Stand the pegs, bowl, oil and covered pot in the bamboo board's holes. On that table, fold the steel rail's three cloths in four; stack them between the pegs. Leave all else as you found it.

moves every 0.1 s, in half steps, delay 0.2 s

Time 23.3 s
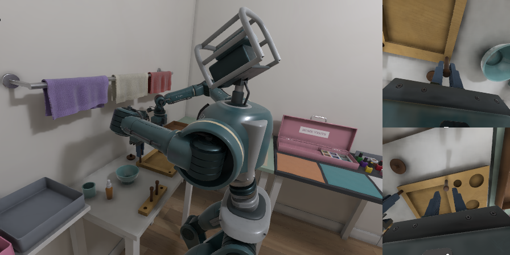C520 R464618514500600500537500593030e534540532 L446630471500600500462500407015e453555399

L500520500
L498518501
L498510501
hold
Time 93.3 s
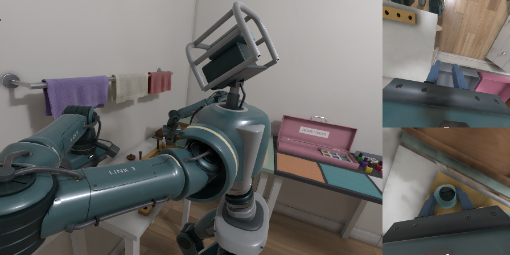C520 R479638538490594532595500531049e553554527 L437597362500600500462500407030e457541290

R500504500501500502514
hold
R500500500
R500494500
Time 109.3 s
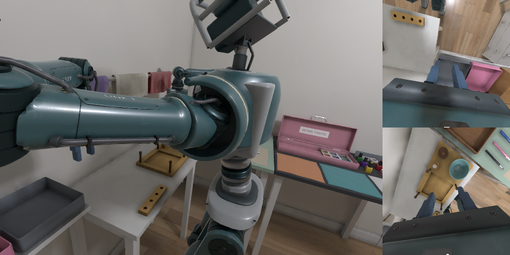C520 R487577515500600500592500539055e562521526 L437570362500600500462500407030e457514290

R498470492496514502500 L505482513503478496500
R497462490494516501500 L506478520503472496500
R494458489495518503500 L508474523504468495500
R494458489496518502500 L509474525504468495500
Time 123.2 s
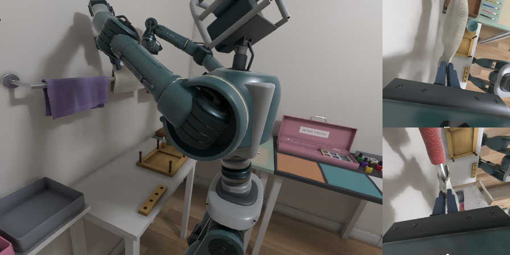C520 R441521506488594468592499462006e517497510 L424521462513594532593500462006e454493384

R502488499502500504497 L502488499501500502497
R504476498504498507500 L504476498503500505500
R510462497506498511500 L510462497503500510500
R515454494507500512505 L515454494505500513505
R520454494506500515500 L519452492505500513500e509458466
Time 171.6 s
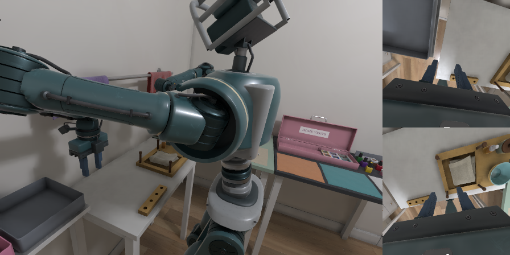C520 R470588468494600503538500593050e523517520 L427601388500600500538500593042e438514321

hold
R498498496498506501494 L505494497500508500503
R497498495496512502500 L510490493501514502500
R497494490496520500500 L514484488502522504500
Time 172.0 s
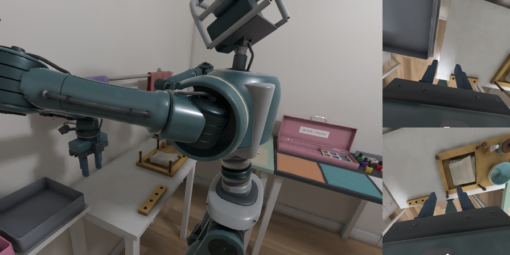C520 R470589468494600503538500593050e523517520 L427601388500600500538500593042e437514321

R495490487496526500500 L517480484504528503500
R493488483494530501500 L518474483504530503500
R493484483494530501500 L517472484502530504500
R492480484494530501500 L515470485502532504500
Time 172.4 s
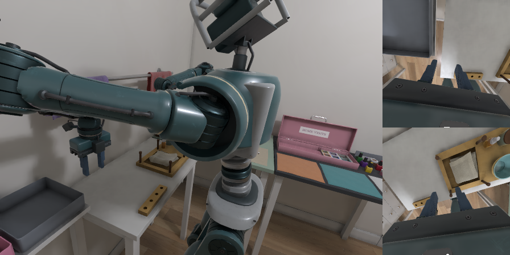C520 R469587466494600501550502587044e523517520 L429598386499600501551499586045e439513317

R491478482494530501500 L513468486502532504500
R491476482494530501500 L511466487504530503500
R491472480494530501500 L512464489504530503500
R491468480494530501500 L511462490502530504500e517486477
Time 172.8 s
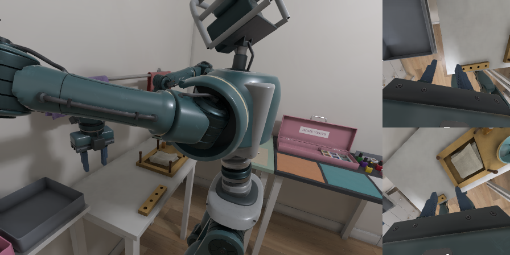C520 R467584462493600498568507573044e521516519 L433592383497600504569499572045e442511311

R490466481496530500500e490478489 L507460492502530504500e517484480
R490464481496530500500e490476489 L505460493502532504500
R489464479494530501500e489480488 L501458493502532504500
R488462477494530501500e493478490 L502456495504530503500
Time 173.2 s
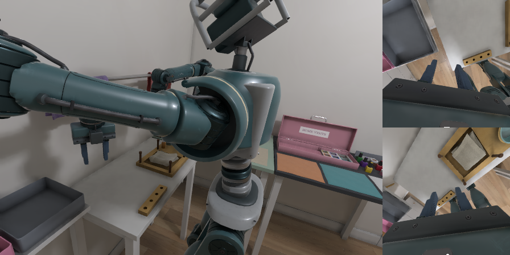C520 R465577458491600495582510556044e519513517 L435584381496600507583499555045e446509305

R488460477494528501500 L499454498505530502500
R488458477494528501500 L498450496506530503500
R488458477494530501500 L496444497507530505500
R488458477494530501500 L495438498506530503500
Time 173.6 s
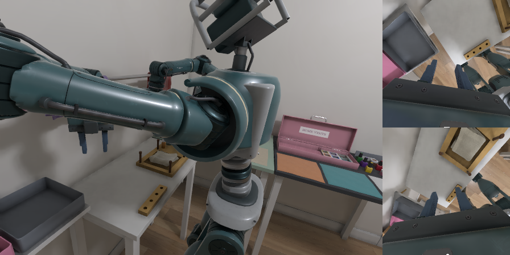C520 R463569453489599493592512537044e517508514 L435575380496599511594500535045e449507301

R488456477493530499500 L494434501506530503500
R485454476493528499500 L492432502508530503500
R484452474491528500500 L492430502508530503500e513484491
R482444474488528499500 L491426500509528504500
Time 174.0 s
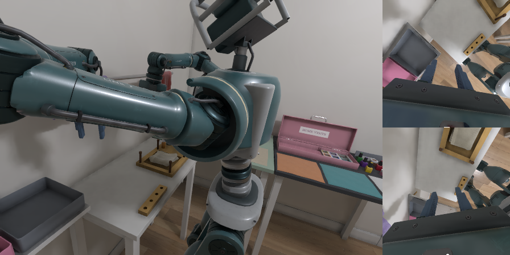C520 R460560449488599491598514515044e515504512 L434562380497598517599501513045e452506297

R479434473486528499500 L490426503507530505500
R475426470486526499500 L488428504506530503500
R472420469485526501500e493466474 L488428504506530503500
R471420470485526501500e492464472 L487430505508530503500
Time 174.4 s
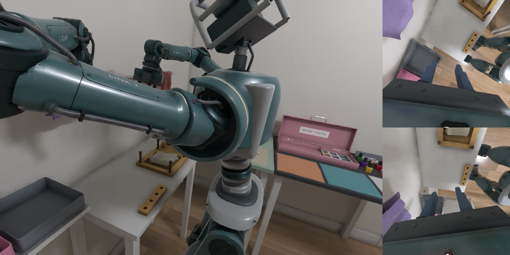C520 R456548443486598486599513493044e513499508 L432546380499597524600503492045e455504296

R467420472486526499500e490468472 L488434507508528503500
R465428476486524499500 L482436509506526503500
R460436480487522500500 L476440510505520502500
R449440489490512498500 L463440520504512498500
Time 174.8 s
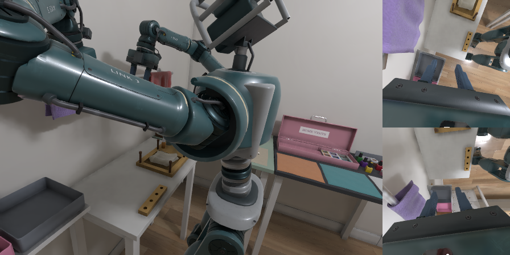C520 R450531437483596478596511473044e511492502 L429531381503596529595506471045e454500298

R437442497492504497500 L447440528504504495500
R427454503495500498500 L433450535503500494500e478468566
R425470508495500498500 L429464537502500495500
R431486511496500497500 L435482535500500496500
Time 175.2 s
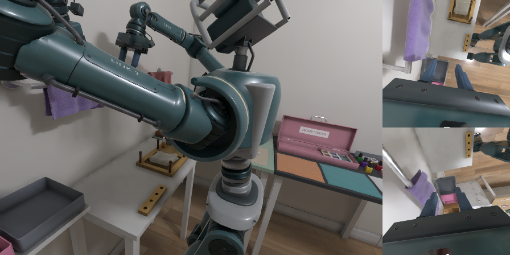C520 R440518434482594473593507463044e505488494 L421518385507594532592507462045e451496307

R436498516496500497500 L441498529498500496500
R440506516498500496500 L443510525498498496500
R445514516497500495500 L447514524498498496500
R455516513 L456518519498500496500
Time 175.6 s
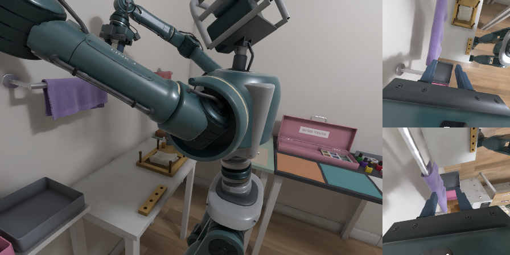C520 R425514436484594470593504463044e497490484 L408514392511594532592503461045e446492321

R467518511499500498500 L469518514
R485510506 L484510508500500500500
hold
hold
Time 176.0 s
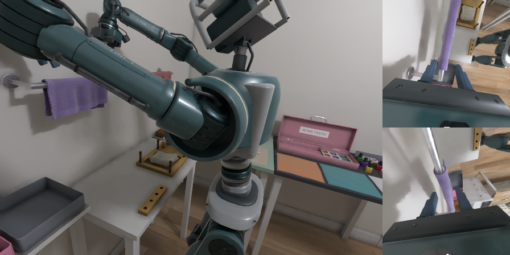C520 R416517439487594468593500463044e490493476 L398517396513594531592500462045e442493331

hold
R496514502 L499506498
R496530502 L500512500
R497544504499502498500 L501518502
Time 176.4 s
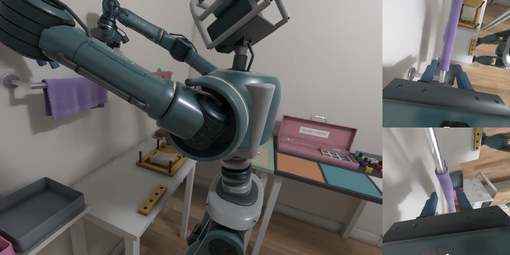C520 R415518439487594469593501463044e490493475 L398517397513594531592500462045e442493332

R496546505 L501522502
R493536504 L501524502501498497500
R490524503 L501526502
R488514504 L501526502
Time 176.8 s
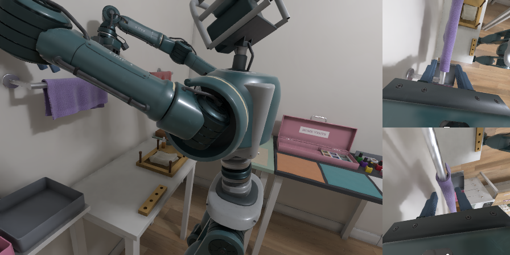C520 R414525440487594468593500462044e490497479 L398521397513594531592500462045e442495330

R491512505 L501524502
R493510504 L501524502
R496508502 L501524502e501502493
R496510500 L498520501
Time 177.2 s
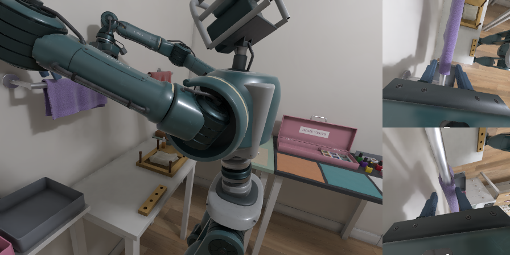C520 R413529441487594468593500462044e489499479 L398526397513594532593500462045e441497329

R496512502 L498514501
R496512502
R496512502 L498504501
R496512502
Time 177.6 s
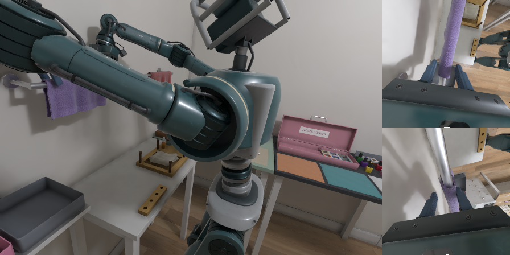C520 R412531441488594468593500463044e488500479 L398530397513594532593500462045e441498327

hold
R497504504
R497502504
hold
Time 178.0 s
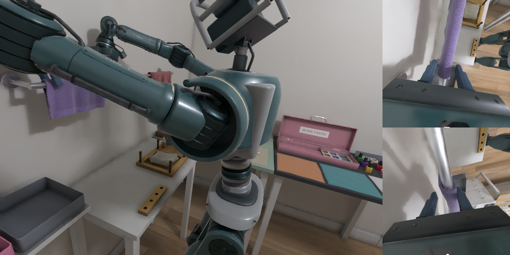C520 R412533441488594468593499463045e488501480 L398531397513594532593500462045e441498327

hold
hold
hold
hold
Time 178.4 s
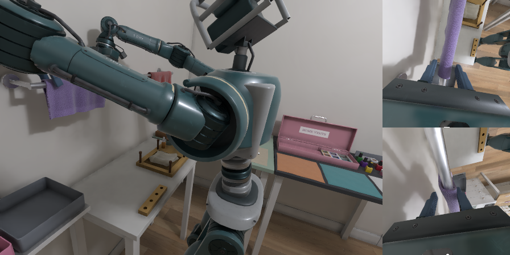C520 R412533441488594468593500462044e488501480 L398531397513594532593500462045e441498327

hold
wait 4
R503500501500502500497 L500500500500500500497
R510498497
R510494497501500502497 L498500501500500500497
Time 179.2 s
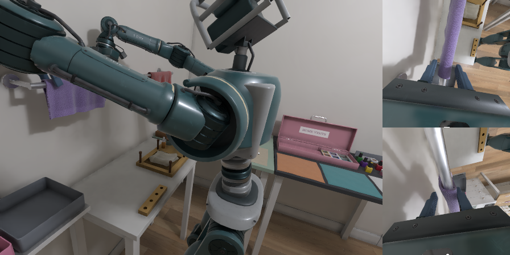C520 R412533441488594468593500462044e488501480 L398531397513594532593500462045e441498327

R509490495
R505488497500500500497 L500502500500500500497
R502490499
R500494500500500500497 L500500500500498500497
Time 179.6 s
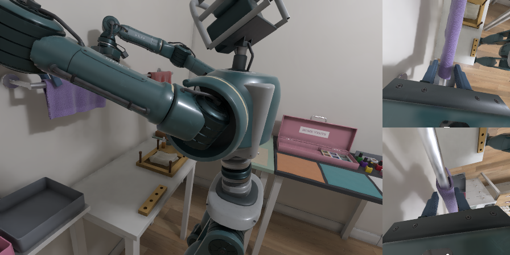C520 R414532440487594469593500462039e490500482 L398531398513594532593500462040e441498327

hold
R500500500500500500497 L500500500500500500497
hold
R500500500500500500497 L500500500500500500497
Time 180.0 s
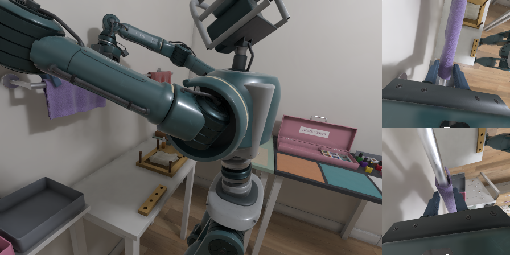C520 R414531440487594469593500462033e490499482 L398531398513594532593500463034e441498327

hold
R498500501500500500497 L500500500500500500497
hold
R498500501500500500497 L500500500500500500497
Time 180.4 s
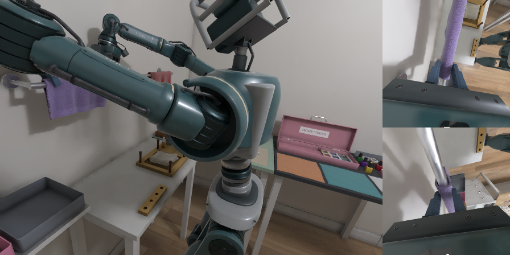C520 R415531440487594469593500462027e490499482 L398531398513594532593500463028e441498327

hold
L500500500500500500497
hold
R498498501 L500498500
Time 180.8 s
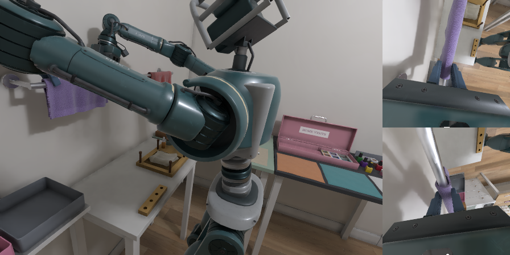C520 R415531440488594469593500462024e490499482 L398531398513594532593500463024e441498327

R498494501 L500494500
R498492501 L500492500
R498492501 L500492500
R498492501 L500494500
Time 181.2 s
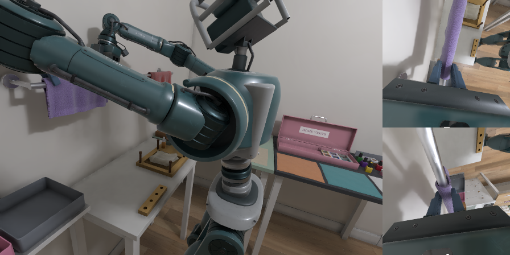C520 R415530440488594469593499462024e490499481 L398530398513594532593500463023e441498327

R498492501 L500494500
R498494501500500500497 L500496500500500500497
R498496501 L500496500
R498498501 L500498500500500500497
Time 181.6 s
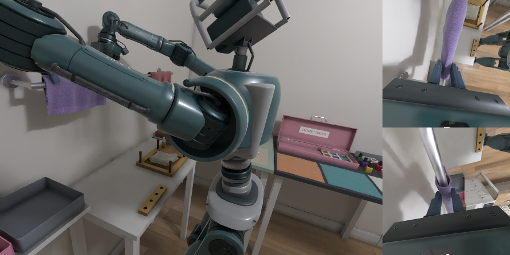C520 R415529440488594468593500462023e490499481 L398529397513594532593500463021e441498328

R498498501501500502497 L500498500
R498498501 L500498500500500500497
R498498501500500500497
R498498501 L498498501499500498497
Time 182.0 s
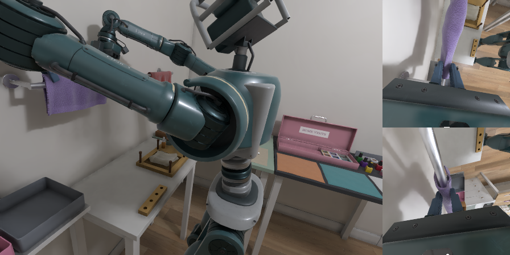C520 R415528440487594469593500462020e490498480 L398528397513594532593500463016e441497328

R498498501500500500497 L498498501
L500498500500500500497
R498498501500500500497 L500496500
L500496500500500500497
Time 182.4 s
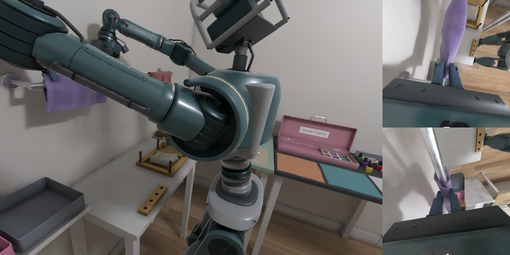C520 R415527440487594468593500462016e490498480 L398527398513594532593499463012e441497328

R500498500500500500497
R500496500 L500498500
R498496501501500502497 L500496500
R497496499 L500496500500500500497
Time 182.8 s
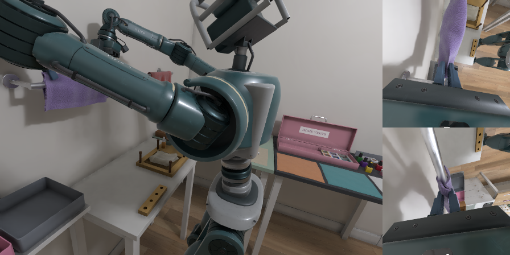C520 R415527440488594468593499462013e490498480 L398526398513594532593500463009e441497328

R500494500 L500494500
R500490500 L500494500
R500488500500502500497 L500490500
R500484500 L500484500
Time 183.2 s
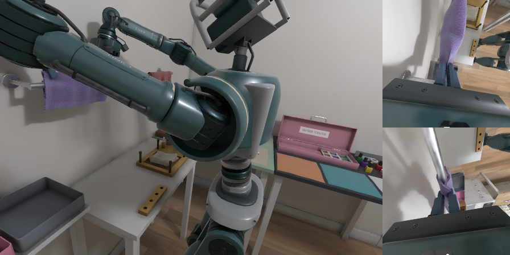C520 R414525440487594469593500462010e490497479 L398525397513594532593500463006e442496329

R500482500500500500497 L500482500
L500488500
R499496498 L500496500
hold
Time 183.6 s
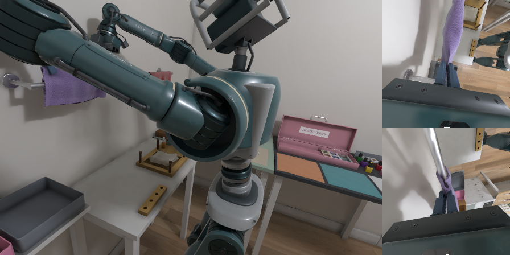C520 R414522440487594469592500462005e490496478 L398522398513594532593500463006e442495330

R500500500
R501500502500500500507
hold
R500500500500500500507
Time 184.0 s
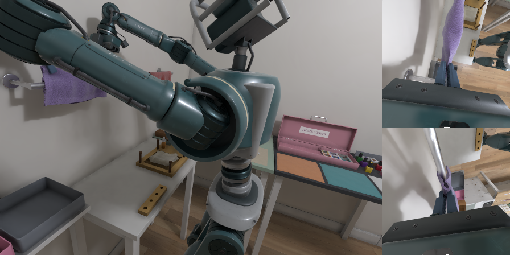C520 R414522440487594469592500462006e490496477 L398522398513594532593500463006e442495330

hold
hold
hold
hold
